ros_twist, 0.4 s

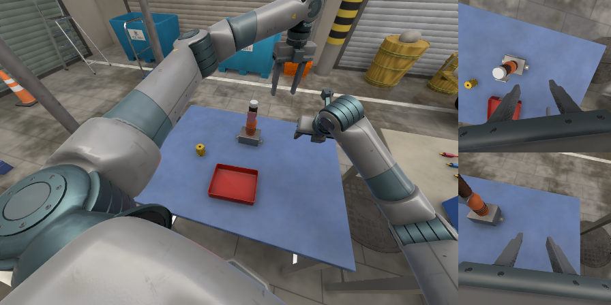R 673 48 189, 53 19 -83, 34 -94 -1, 57. L 753 198 300, 0 0 -100, 64 -77 0, 70. Base. Camera 123 39 648, 54 36 -76, 55 -84 -1

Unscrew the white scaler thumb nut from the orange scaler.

right_twist: {linear: {x: -0.001, y: 0.007, z: 0.000}, angular: {x: -0.01, y: 0.00, z: 0.00}}
right_gripper: {position: 0.057}
left_twist: {linear: {x: -0.001, y: 0.008, z: -0.001}, angular: {x: -0.01, y: 0.00, z: 0.00}}
left_gripper: {position: 0.070}
cmd_vel: {linear: {x: -0.084, y: 0.213}, angular: {z: 0.000}}
